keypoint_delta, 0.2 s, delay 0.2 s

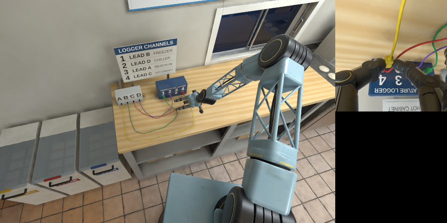R 156 963 782, -29 79 54, -90 -5 -43, 9, tips 0 -21 175, 30 101 174, 0 11 178, -30 95 177. Camera 1042, 0 82 58, 100 0 0

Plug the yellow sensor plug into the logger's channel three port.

R435503547494500497510501506t500514495i500495502m500474487r500497501
